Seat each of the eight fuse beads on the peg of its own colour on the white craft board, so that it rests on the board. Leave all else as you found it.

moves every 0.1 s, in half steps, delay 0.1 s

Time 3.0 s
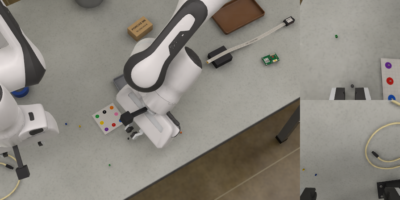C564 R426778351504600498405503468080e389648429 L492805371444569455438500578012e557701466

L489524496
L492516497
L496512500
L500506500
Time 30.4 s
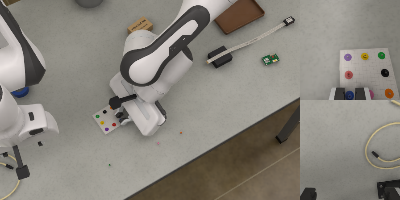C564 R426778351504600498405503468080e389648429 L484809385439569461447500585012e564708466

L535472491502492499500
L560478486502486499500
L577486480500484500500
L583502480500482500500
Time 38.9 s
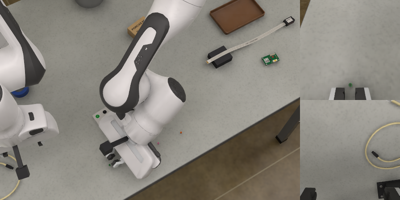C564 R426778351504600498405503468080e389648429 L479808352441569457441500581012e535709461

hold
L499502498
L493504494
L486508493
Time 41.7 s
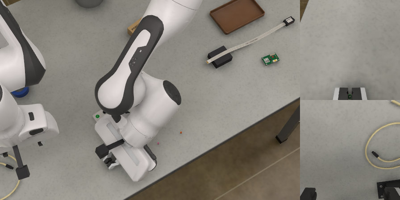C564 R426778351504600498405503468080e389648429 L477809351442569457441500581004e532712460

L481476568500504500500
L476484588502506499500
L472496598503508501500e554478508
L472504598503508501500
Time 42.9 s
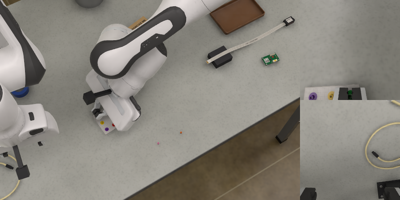C564 R426778351504600498405503468080e389648429 L467808388439569461447500585004e557714462

hold
hold
L498502501
hold
L500504500
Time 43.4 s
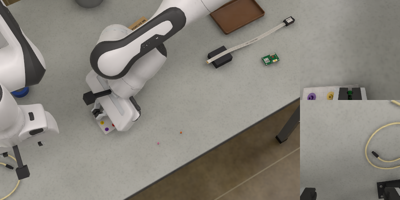C564 R426778351504600498405503468080e389648429 L466809388439569462447500585004e557714462

L502506499
L500508500
L500506500
hold
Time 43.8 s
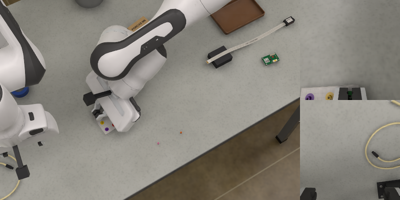C564 R426778351504600498405503468080e389648429 L467810388439569461447500585004e557715462

hold
hold
hold
hold
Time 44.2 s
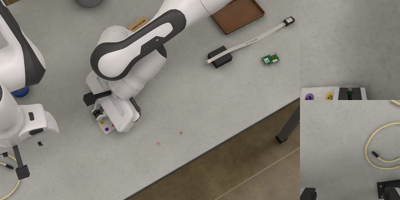C564 R426778351504600498405503468080e389648429 L467810388439569461447500585004e558716462

hold
hold
L500500500500500500510
L500500500500500500508
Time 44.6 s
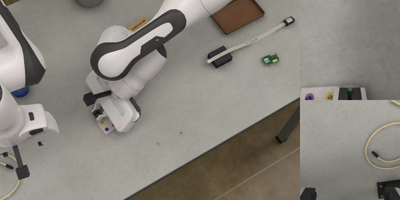C564 R426778351504600498405503468080e389648429 L467810388439569461447500585004e558716462

hold
hold
hold
hold
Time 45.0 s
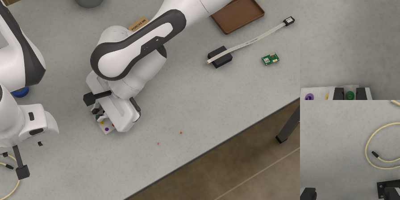C564 R426778351504600498405503468080e389648429 L467810388439569461447500585012e558716462

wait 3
L500492500
L504484498
L520478491500496500500
L543478483500492500500
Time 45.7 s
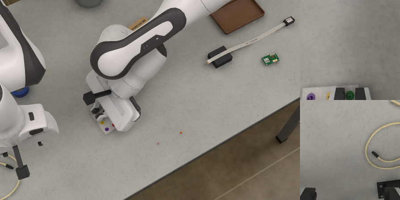C564 R426778351504600498405503468080e389648429 L467809388439569461447500585012e558714462

L565480475500490500500
L580484468500490500500
L589490464500488500500
L591496463500488500500
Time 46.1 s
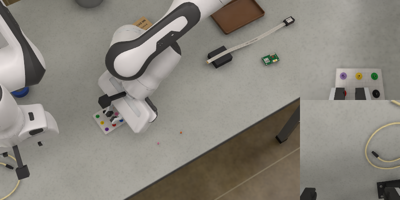C564 R426778351504600498405503468080e389648429 L480804383442569457441500581012e563708465

L591500463500488500500
L589502464500488500500
L584508468500488500500
L576512470500488500500
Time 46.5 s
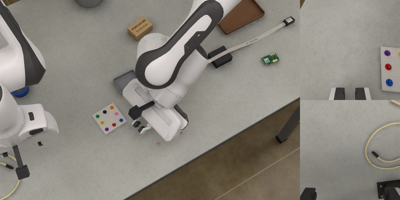C564 R426778351504600498405503468080e389648429 L500804375446569452434500575012e567703468

L560514477500492500500
L539512484500494500500
L518510492
L504508498
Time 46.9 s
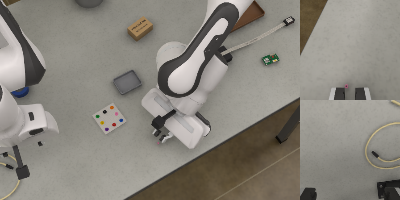C564 R426778351504600498405503468080e389648429 L513807369449569448429500570012e569704469

hold
hold
hold
L495504494
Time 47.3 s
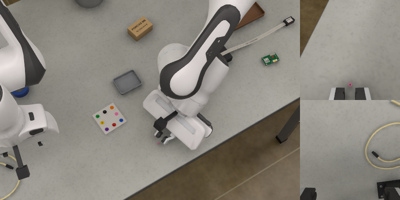C564 R426778351504600498405503468080e389648429 L514808369449569448429500570012e570705469

L488508488
L487512491
L495512494
L498510496
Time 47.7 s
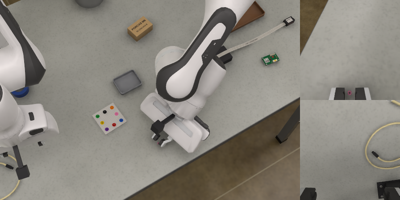C564 R426778351504600498405503468080e389648429 L512809367449569448429500570012e567706467

L499506498
L500504500
hold
hold
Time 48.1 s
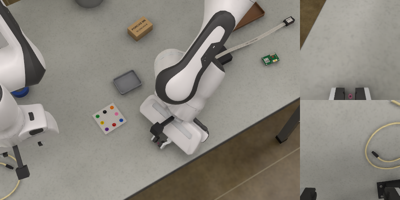C564 R426778351504600498405503468080e389648429 L511811367449569448429500570012e567708467

L500500500500500500497
L500500500500500500497
hold
L500500500500500500497
L500500500500500500497
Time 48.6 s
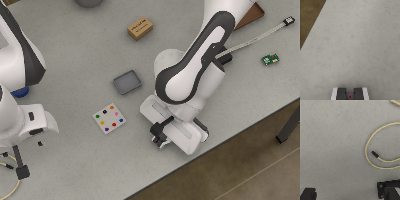C564 R426778351504600498405503468080e389648429 L511811367449569448429500570006e567708467

hold
hold
hold
L500492500500500500497
L496482502
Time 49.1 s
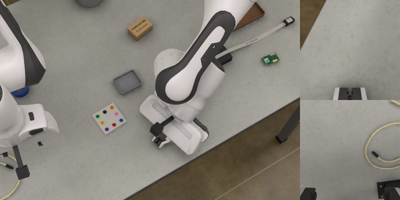C564 R426778351504600498405503468080e389648429 L511811367449569448429500570004e567708467

L482474513500504500500
L464474527500510500505
L445476543500514500500
L426482556500516500500
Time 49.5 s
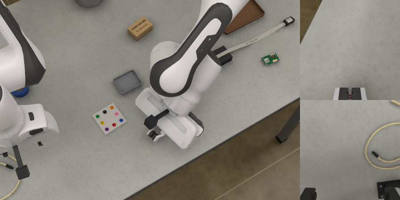C564 R426778351504600498405503468080e389648429 L506806371447569450432500573004e567703468

L417492560500516500500
L419502559502516499500
L428512555502516499500
L437514546501514502500
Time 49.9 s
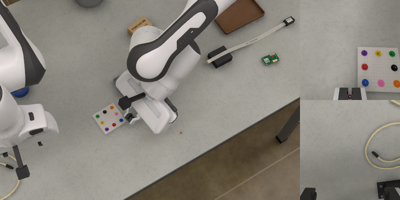C564 R426778351504600498405503468080e389648429 L489804384442569457441501581004e567704468

L458516532501510502500
L475514518500506500500
L489512509
L497512503
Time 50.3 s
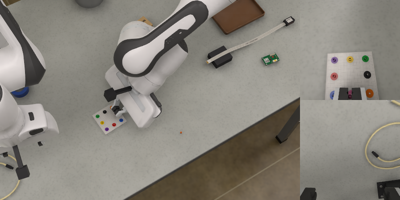C564 R426778351504600498405503468080e389648429 L480807390439569461447500585004e567709466

hold
hold
L500500500
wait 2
L500502500
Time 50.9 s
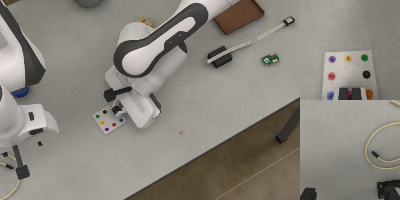C564 R426778351504600498405503468080e389648429 L480809390439569461447500585004e568711466

L500504500
L500506500
L500506500
L500506500
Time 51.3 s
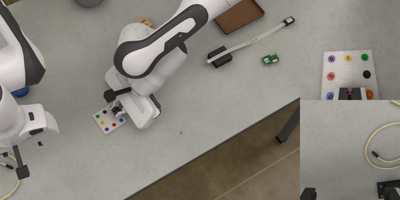C564 R426778351504600498405503468080e389648429 L480810390439569461447500585004e568712466

L500506500
hold
hold
L500504500500500500510
L500504500500500500508
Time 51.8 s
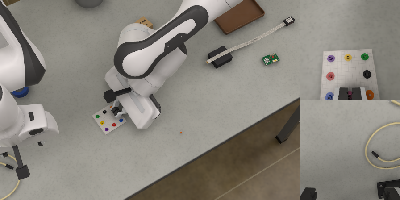C564 R426778351504600498405503468080e389648429 L480810390439569461447500585004e568713466

hold
L500502500
hold
hold
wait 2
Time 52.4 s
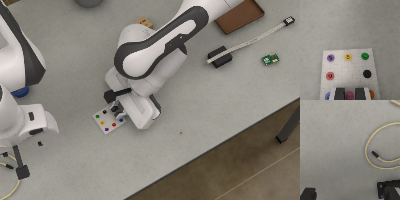C564 R426778351504600498405503468080e389648429 L480810390439569461447500585012e568714466

L500492500
L504484498
L522478495500496500500
L546478490500490500500
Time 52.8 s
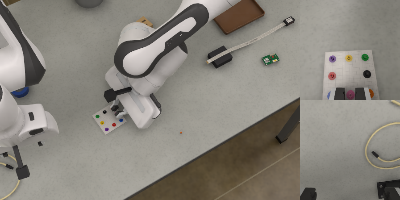C564 R426778351504600498405503468080e389648429 L481808390439569461446500584012e568712466

L570480484500486500500
L584484477500484500500
L592490476501484502500
L593496477501484502500
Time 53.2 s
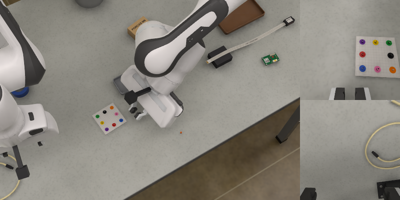C564 R426778351504600498405503468080e389648429 L500804385444569454436500577012e577708472

L595500477500484500500
L592504476500484500500
L589508477500482500500
L581512481500484500500
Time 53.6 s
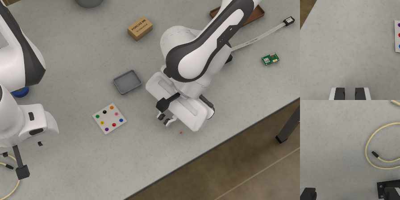C564 R426778351504600498405503468080e389648429 L518804381450569448428500569012e583706476

L563514484500488500500
L541514488499492498500
L520512495
L505508498500498500500
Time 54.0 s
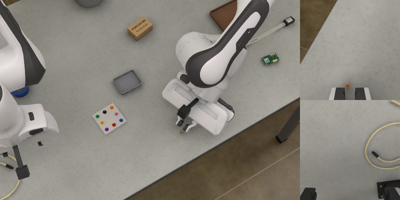C564 R426778351504600498405503468080e389648429 L530808378454569444423500563012e587709478

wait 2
L500498500
hold
L500500500
L495504494
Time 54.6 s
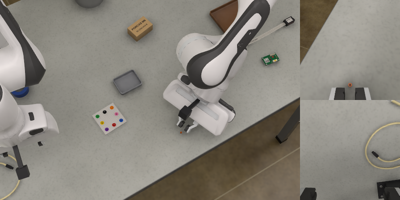C564 R426778351504600498405503468080e389648429 L530808378454569444422500563012e588710478

L490508487
L489510490
L497512493
L497510497
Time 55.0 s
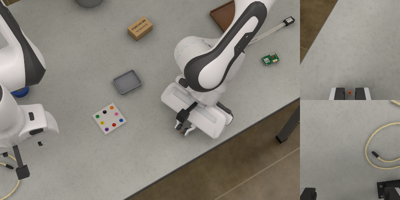C564 R426778351504600498405503468080e389648429 L528810376454569444422500563012e585712476

L497506499
hold
L502500499
L502500499500500500497
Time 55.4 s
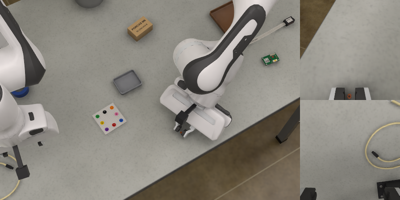C564 R426778351504600498405503468080e389648429 L528811375454569444422500563012e585713476

L500500500500500500497
L500500500500500500497
L500500500500500500497
hold
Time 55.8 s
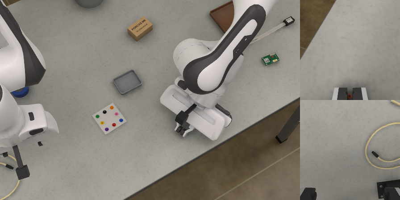C564 R426778351504600498405503468080e389648429 L528811375454569444422500563006e585713476

hold
hold
L500500500500500500497
hold
hold
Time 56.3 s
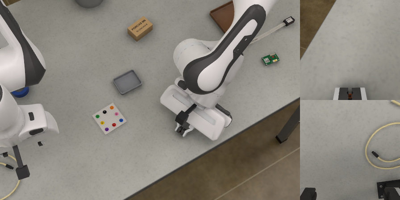C564 R426778351504600498405503468080e389648429 L528811375454569444422500563004e585713476

L500492500500500500505
L496484502
L477476508500506500500
L451474518500514500500
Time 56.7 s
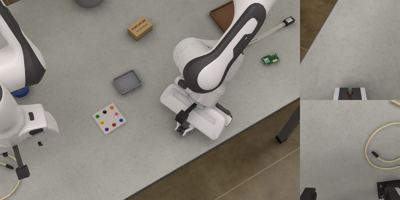C564 R426778351504600498405503468080e389648429 L528809375454569443422500563004e585712476

L424476530500520500500
L406484539500522500500
L397490540500524500500
L397496540502524499500
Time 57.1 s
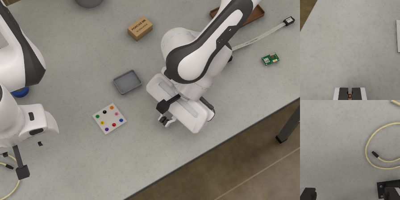C564 R426778351504600498405503468080e389648429 L512804381447568450431500573004e581705475

L397500540502524499500
L400506541500524500500
L411510536500522500500
L422514531500520500500
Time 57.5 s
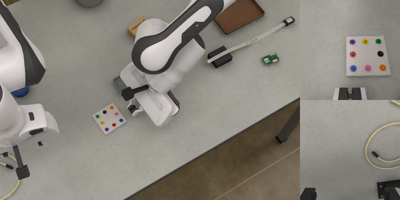C564 R426778351504600498405503468080e389648429 L490804390439569461446500584004e571703470

L446512520500514500500
L468512512500508500500
L487512506
L496510502
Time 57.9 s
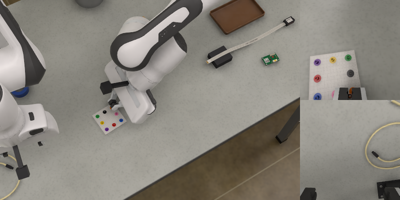C564 R426778351504600498405503468080e389648429 L477807395435569468456500590004e564703467

hold
L500502500
hold
hold
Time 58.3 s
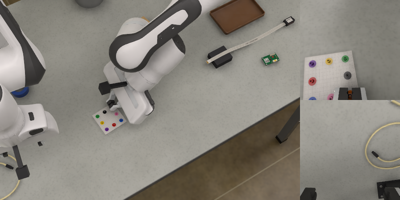C564 R426778351504600498405503468080e389648429 L477809395435569468456500590004e565705467

hold
L500502500
L500506500
L500508500
L500506500
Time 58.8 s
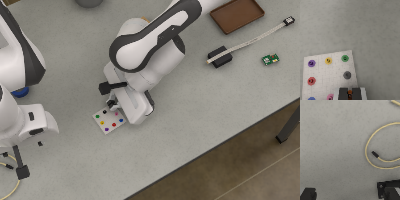C564 R426778351504600498405503468080e389648429 L477809395435569468456500590004e565706466

L500504500
L500504500
hold
hold
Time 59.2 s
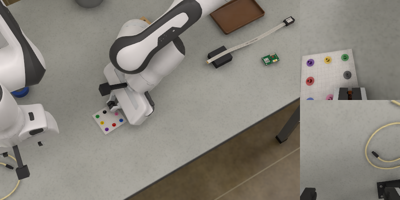C564 R426778351504600498405503468080e389648429 L477810395435569468456500590004e565707466

hold
hold
L501500502500500500510
L501500502500500500508
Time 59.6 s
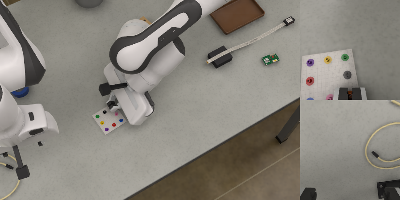C564 R426778351504600498405503468080e389648429 L477810395435569468456500590004e565707466

hold
hold
hold
L499500498
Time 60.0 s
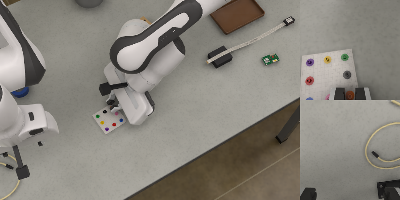C564 R426778351504600498405503468080e389648429 L477810395435569468456500590012e565707466

hold
hold
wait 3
L500492500
L501480502
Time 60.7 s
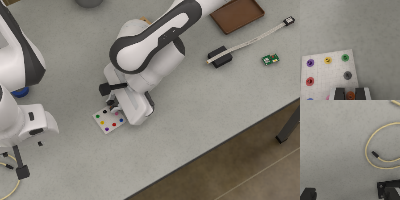C564 R426778351504600498405503468080e389648429 L477810395435569468456500590012e565707466

L503466501
L505454502500500500540
L511444506500500500540
L518440510500500500540
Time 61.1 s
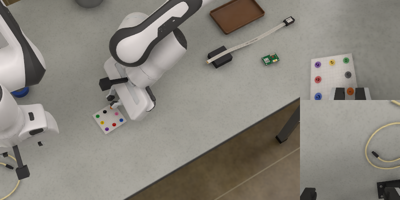C564 R426778351504600498405503468080e389648429 L478802396435569468456500590013e565700468

L523442512500502500540
L528444514500502500540
L531450515500500500532
L531458515
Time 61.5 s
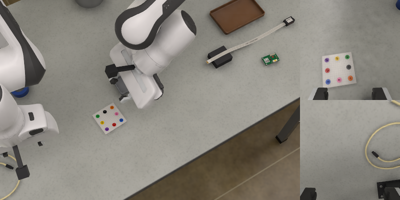C564 R426778351504600498405503468080e389648429 L483789398435569467456501590052e564685476

L523470512
L517480508
L509492505
hold
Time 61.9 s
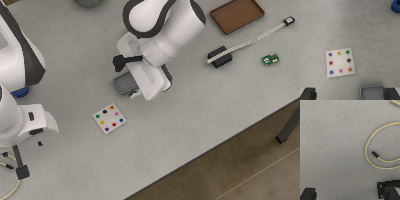C564 R426778351504600498405503468080e389648429 L488783401435569467455501589080e565677483

L500500500
hold
hold
hold
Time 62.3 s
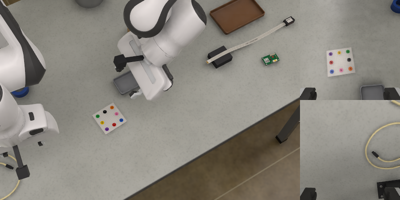C564 R426778351504600498405503468080e389648429 L488783401435569467456501590080e565676484

hold
hold
hold
hold
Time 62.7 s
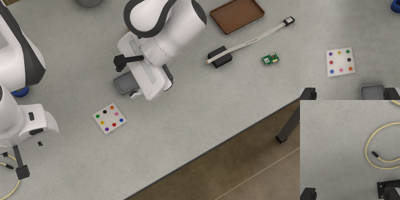C564 R426778351504600498405503468080e389648429 L488783401435569467456501590080e565676484

done
